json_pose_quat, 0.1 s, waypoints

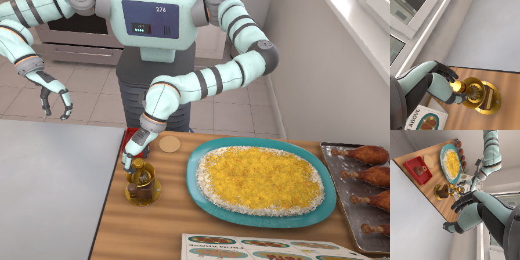R 492 -204 217, 44 -5 -90, 18 98 4, 35, tips 13 16 104, 18 63 106, 4 63 105. L 584 26 152, 0 0 -100, -83 56 0, 39, tips 13 -14 104, 18 -65 105, 3 -65 105. Base. Camera 968 152 728, -66 3 -75, -4 100 7
{"right": {"position": [0.492, -0.204, 0.217], "rotation": [0.229, 0.092, 0.969, -0.002], "gripper": 0.035, "thumb": [0.013, 0.016, 0.104], "index": [0.018, 0.063, 0.106], "middle": [0.004, 0.063, 0.105]}, "left": {"position": [0.584, 0.026, 0.152], "rotation": [0.001, -0.470, 0.883, -0.001], "gripper": 0.039, "thumb": [0.013, -0.014, 0.104], "index": [0.018, -0.065, 0.105], "middle": [0.003, -0.065, 0.105]}, "base": [0.000, 0.000, 0.000]}

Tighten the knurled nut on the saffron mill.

{"right": {"index": [0.018, 0.064, 0.105], "middle": [0.004, 0.064, 0.105]}, "left": {"position": [0.584, 0.025, 0.152], "rotation": [0.001, -0.613, 0.790, 0.000], "gripper": 0.030, "thumb": [0.013, -0.018, 0.104], "index": [0.018, -0.060, 0.105], "middle": [0.003, -0.060, 0.105]}, "base": [0.000, -0.001, 0.000]}
